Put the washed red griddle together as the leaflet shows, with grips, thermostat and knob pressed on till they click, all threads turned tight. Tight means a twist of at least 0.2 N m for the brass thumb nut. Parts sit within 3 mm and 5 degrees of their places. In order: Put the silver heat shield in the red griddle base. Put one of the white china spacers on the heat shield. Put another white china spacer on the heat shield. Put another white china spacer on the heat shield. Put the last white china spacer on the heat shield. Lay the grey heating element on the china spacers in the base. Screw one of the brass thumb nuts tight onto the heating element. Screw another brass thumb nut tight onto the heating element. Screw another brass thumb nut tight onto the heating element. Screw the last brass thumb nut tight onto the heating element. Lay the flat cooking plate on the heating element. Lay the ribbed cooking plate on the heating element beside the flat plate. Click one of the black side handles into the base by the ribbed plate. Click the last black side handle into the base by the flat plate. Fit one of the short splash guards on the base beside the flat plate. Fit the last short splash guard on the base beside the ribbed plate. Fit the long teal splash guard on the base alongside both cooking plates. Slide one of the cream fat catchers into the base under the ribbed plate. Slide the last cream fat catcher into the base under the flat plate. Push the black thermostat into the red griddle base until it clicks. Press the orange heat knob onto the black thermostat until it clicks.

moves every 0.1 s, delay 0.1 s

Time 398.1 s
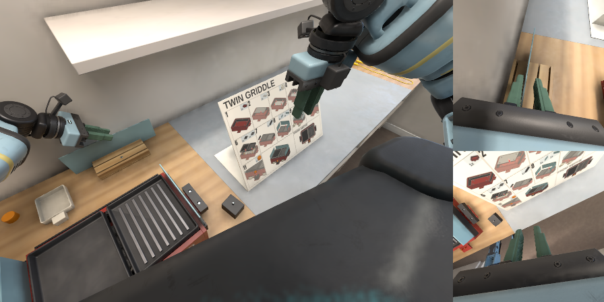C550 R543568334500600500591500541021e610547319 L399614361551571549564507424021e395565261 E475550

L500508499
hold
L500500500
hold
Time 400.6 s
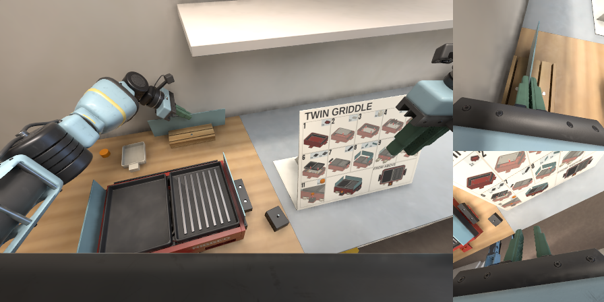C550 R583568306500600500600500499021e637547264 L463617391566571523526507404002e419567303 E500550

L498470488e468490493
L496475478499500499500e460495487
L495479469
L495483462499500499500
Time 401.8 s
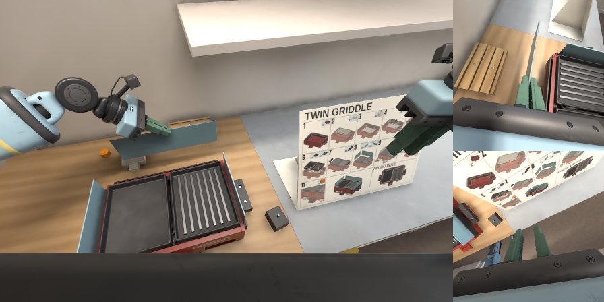C550 R583568306500600500600500499021e637547264 L457595344567571521528502404002e371560273 E500550

L497501475
L499501488
L500500498
hold
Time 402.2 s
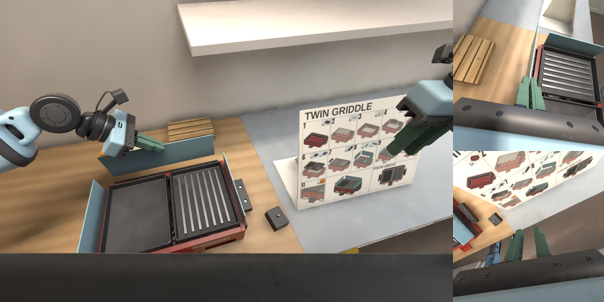C550 R583568306500600500600500499021e637547264 L456595332568571520528500404002e366559265 E500550

hold
L500499499
L500499497499500501500
L501499496
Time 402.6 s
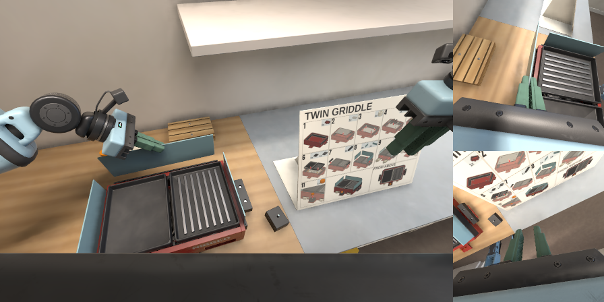C550 R583568306500600500600500499021e637547264 L456595332568571520528500404002e366559265 E500550

L502499495499501501500
L501499495500501502500
L501498495500501502500
L501499495499500502500
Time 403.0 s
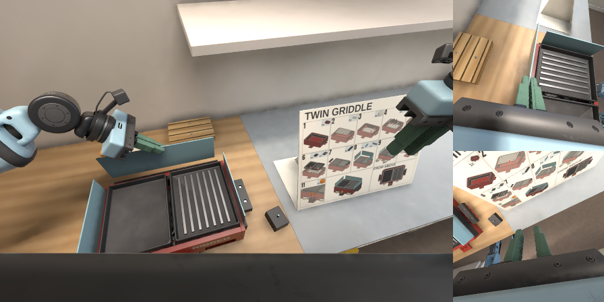C550 R583568306500600500600500499021e637547264 L456595330566572519527500404002e366558265 E500550

L501502497
L501505499
L501505498
L501502496
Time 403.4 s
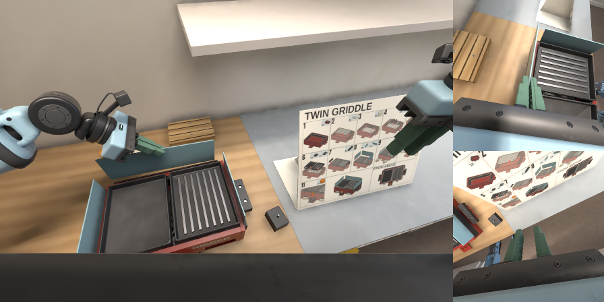C550 R583568306500600500600500499021e637547264 L457596328565574518527499404002e366558265 E500550

L501501496
L501503498
L501504501
L503502502
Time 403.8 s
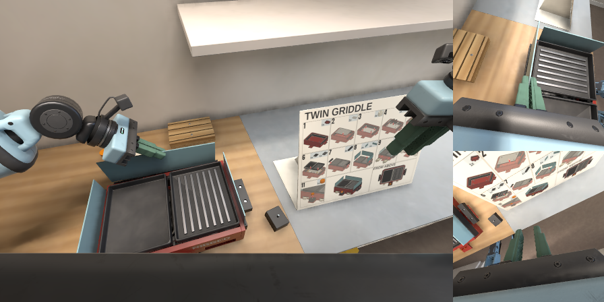C550 R583568306500600500600500499021e637547264 L457597327565574518527500404002e366558265 E500550

L504501502
L503501502
L500502501501500498500
L498503500501500497500
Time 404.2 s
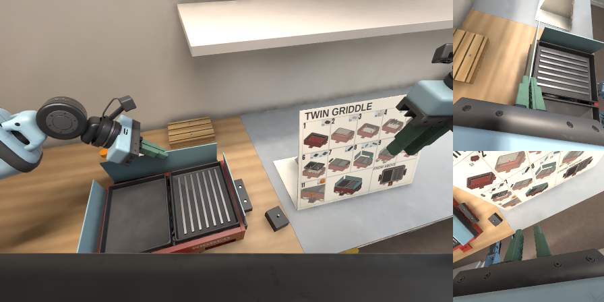C550 R583568306500600500600500499021e637547264 L458598328565574518527499404002e366559266 E500550

L498504500501500497500
L498504500501500498500
L498505500
L499505500
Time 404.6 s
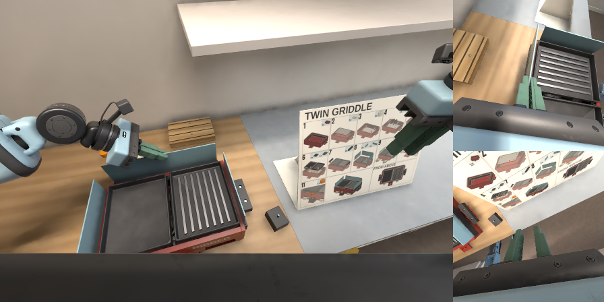C550 R583568306500600500600500499021e637547264 L458600328568571519528499404002e366560264 E500550

L499506500
L499506500e500498500
L499506500
L500505501
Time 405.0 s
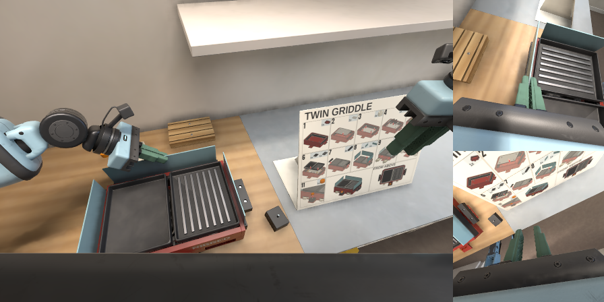C550 R583568306500600500600500499021e637547264 L457602328568571519528499404002e365560263 E500550

L500506501
L500505501
L500504500
hold
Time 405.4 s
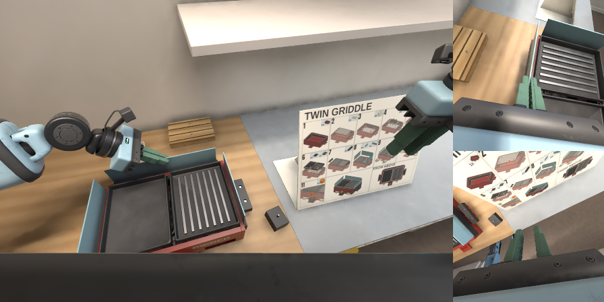C550 R583568306500600500600500499021e637547264 L457605328568571519528499404003e366561264 E500550

hold
L500500500
hold
hold
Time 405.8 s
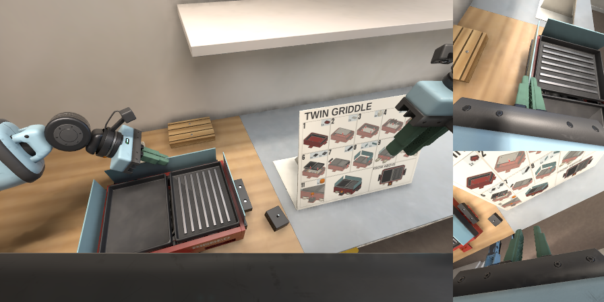C550 R583568306500600500600500499021e637547264 L457604328568571519528499404002e365561263 E500550

hold
L500500501500500500519
hold
L500500500
hold
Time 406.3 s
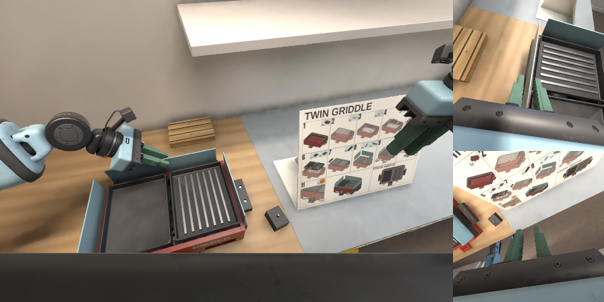C550 R583568306500600500600500499021e637547264 L457605328568571519528499404021e366561264 E500550

hold
L500491500
L499479500
L495474503501503502500
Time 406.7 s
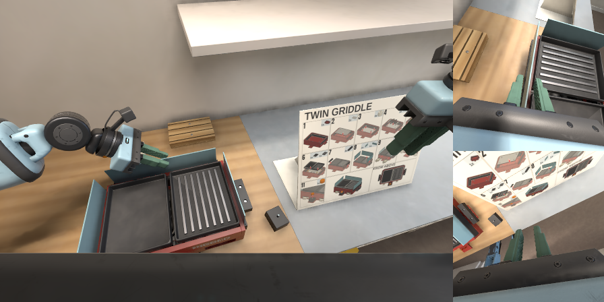C550 R583568306500600500600500499021e637547264 L457603328568571519528499404021e365560263 E500550

L488477506501506506500
L481485510501508509500
L476495513501510511500
L473503514501511513500
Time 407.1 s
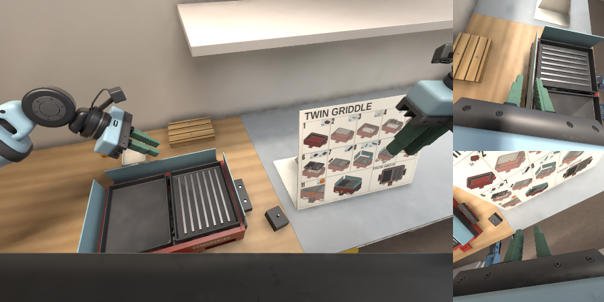C550 R583568306500600500600500499021e637547264 L452594330563576515520503402021e366557266 E500550

L471506514501511513500
L470509513501511513500
L469511513501511514500
L468514514501511514500
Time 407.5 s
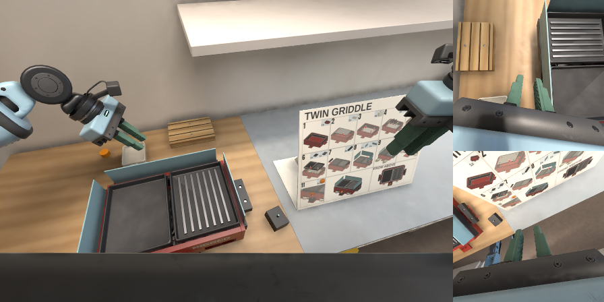C550 R583568306500600500600500499021e637547264 L441595335552585507505506400021e368555270 E500550

L467515514502512513500e505495508
L466516513502511513500
L466516513501511513500
L466517513501511513500
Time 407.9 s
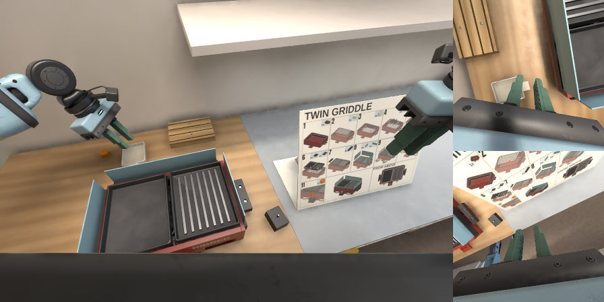C550 R583568306500600500600500499021e637547264 L425602342532595501484507402021e371554274 E500550

L467516514502511513500
L469516514502511513500
L471515514501510513500
L477511512501508511500
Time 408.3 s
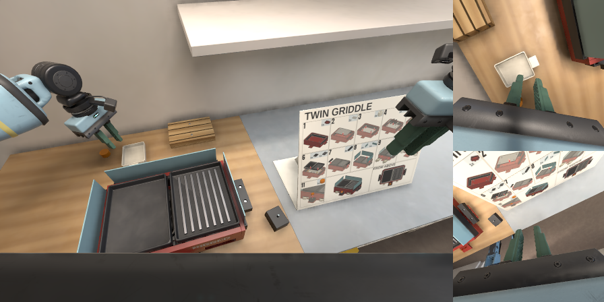C550 R583568306500600500600500499021e637547264 L410610348513599499466504406021e374554277 E500550

L484507510501507508500
L491504506501504505500
L497502502
hold
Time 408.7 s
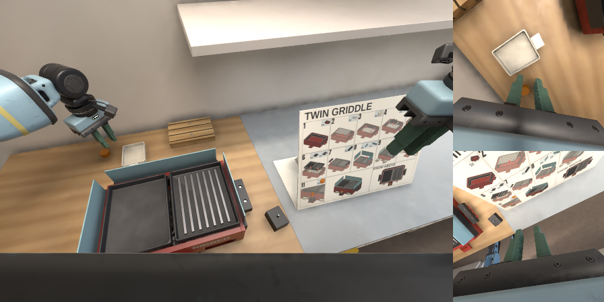C550 R583568306500600500600500499021e637547264 L403613352500600499456500410021e376555280 E500550

hold
B499501498
B493504491
B483510479
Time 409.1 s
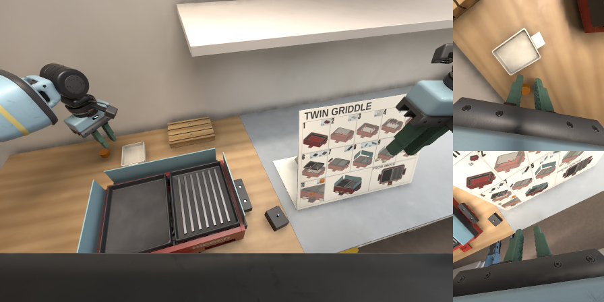C550 R582568306500600500600500499021e637547264 L402613352500600500456500410021e376555280 E500550

B473517466
B464524455
B457529445
B452532437
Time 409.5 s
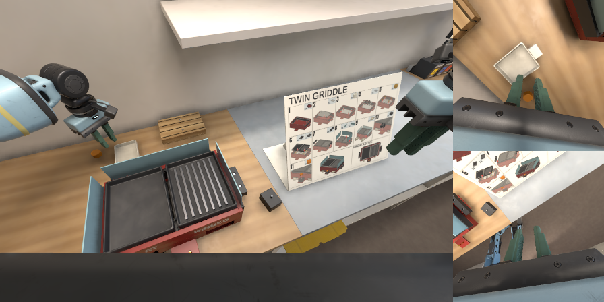C550 R582568306500600500600500499021e637547269 L402613352500600499456499410021e376555280 E500550

B449534434
B448536433
B449535433
B452533437
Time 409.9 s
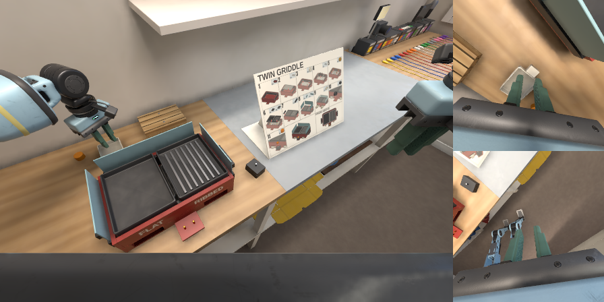C550 R582568306499600500600501499021e637547271 L402613352500600500456500410021e376555280 E500550

B457529444
B463525452
B471519462
B481512474
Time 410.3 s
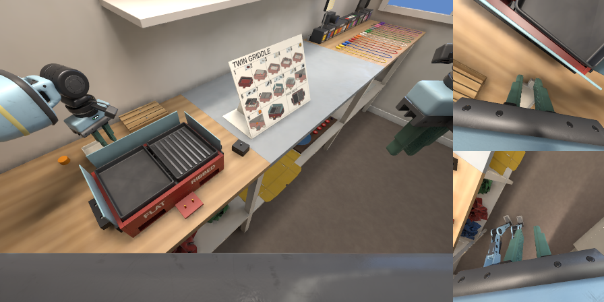C550 R583568306500600500600500499021e638547268 L403613352500600500456500410021e376555281 E500550

B491505488
hold
hold
hold
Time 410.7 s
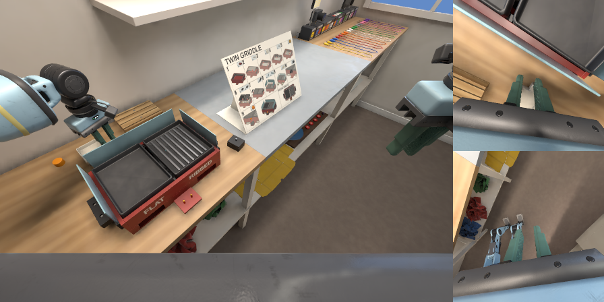C550 R583568306500600500600500499021e637547264 L402613352500600500456500410021e376555280 E500550

hold
hold
hold
hold
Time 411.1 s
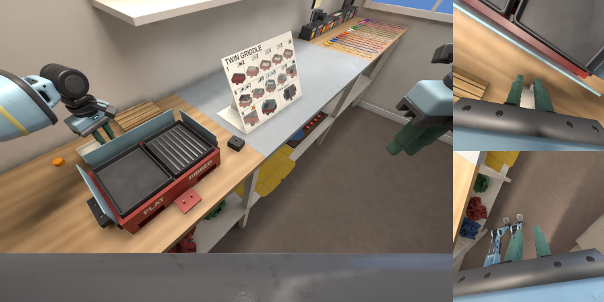C550 R583568306500600500600500499021e637547264 L403613352500600500456500410021e376555280 E500550

L492505500501503502527
L483511500502507503500
L476516499503510504500
L471518499504511506500
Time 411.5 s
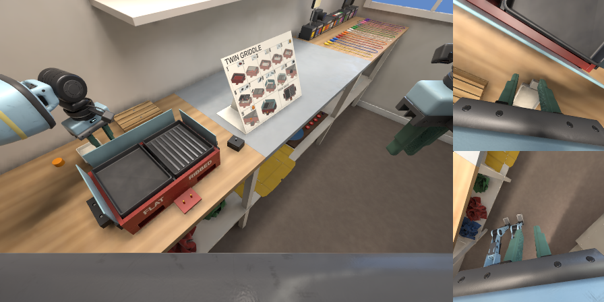C550 R583568306500600500600500499021e637547264 L398616352497600502450500413044e375555279 E500550

L471518500504511506500
L475516500504511505500
L481512500503508504500
L487508500502505503500
